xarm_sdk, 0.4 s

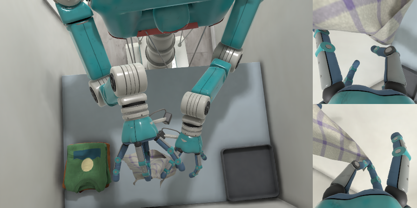R 557 -130 1346, 98 5 -18, 18 -16 97, 0, tips 0 6 120, 76 0 121, 0 9 127, -75 0 122. L 594 -27 1122, 87 -25 -43, -49 -58 -65, 42, tips 0 28 123, 95 0 110, 0 -28 123, -96 0 109. Base. Camera 482 -100 1932, -13 2 -99, 16 99 0
right.set_servo_cartesian([557.0, -130.3, 1346.3, 100.4, -9.6, 91.1])
right.set_gripper_position(0)
right.move_thumb(0.0, 5.7, 120.0)
right.move_index(76.0, 0.0, 121.4)
right.move_middle(0.0, 9.3, 126.7)
right.move_ring(-75.5, 0.0, 121.6)
left.set_servo_cartesian([594.2, -27.5, 1121.9, -123.7, -38.9, -83.3])
left.set_gripper_position(284)
left.move_thumb(0.0, 27.5, 123.3)
left.move_index(95.0, 0.0, 109.7)
left.move_middle(0.0, -28.0, 123.1)
left.move_ring(-96.0, 0.0, 108.8)
base.move(0.0, 0.0, 0.0)

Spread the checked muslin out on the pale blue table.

right.move_thumb(0.0, 32.7, 91.7)
right.move_index(75.8, 0.0, 121.5)
right.move_middle(0.0, -38.7, 70.2)
right.move_ring(-76.3, 0.0, 121.1)
left.set_servo_cartesian([580.3, -22.3, 1125.9, -127.8, -42.2, -79.4])
left.set_gripper_position(282)
left.move_thumb(0.0, 28.2, 123.4)
left.move_index(96.9, 0.0, 108.0)
left.move_middle(0.0, -27.9, 123.1)
left.move_ring(-96.3, 0.0, 108.6)
